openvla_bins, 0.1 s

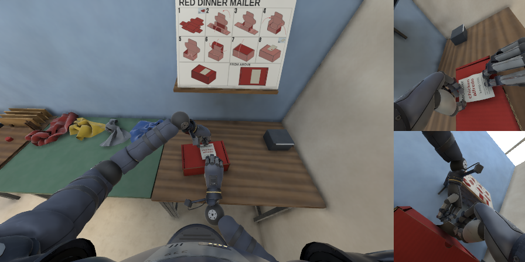R 59 133 623, 7 -42 90, -4 -91 -42, 0, tips 16 42 124, 22 53 125, 4 54 125, -13 49 121, -28 51 109. L 26 71 675, -5 68 73, -89 31 -35, 15, tips 15 -32 125, 21 -62 125, 4 -62 125, -13 -62 122, -28 -64 109. Base. Head 1 49. Camera 1544, 0 -66 -75

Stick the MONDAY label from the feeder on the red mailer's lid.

128 130 129 128 128 128 0 128 128 128 128 128 128 128 128 128 128 128 128 128 128 128 131 131 132 128 131 130 41 128 128 128 128 128 128 128 128 128 128 128 128 128 128 128 128 128 128 128 128
